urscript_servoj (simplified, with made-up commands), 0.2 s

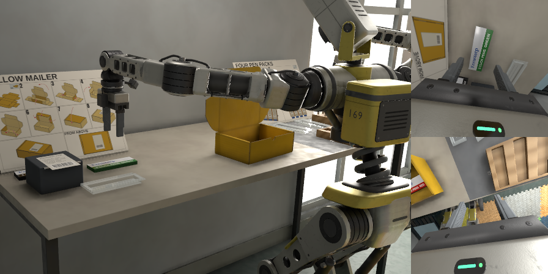R joints 147 68 -114 135 -64 93 60, 296 -239 223, 17 1 -99, 7 -100 0, 65. L joints 113 74 -113 63 -84 92 -93, 421 584 117, 1 0 -100, -99 -16 -1, 69. Torso joints 305. Base. Camera -903 1041 474, 83 -49 -26, -50 -86 4
right: servoj([2.5605, 1.1936, -1.9818, 2.3620, -1.1113, 1.6157, 1.0470])
right: rq_move(104)
left: servoj([1.9783, 1.2984, -1.9701, 1.1028, -1.4712, 1.6096, -1.6289])
left: rq_move(94)
set_torso([0.305])
set_base([0.000, 0.000, 0.0000])

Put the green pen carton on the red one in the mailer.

right: servoj([2.5608, 1.1948, -1.9819, 2.3623, -1.1114, 1.6161, 1.0464])
left: servoj([1.8810, 1.3100, -1.9821, 1.1135, -1.4496, 1.5044, -1.6302])
set_base([0.000, 0.000, -0.0001])
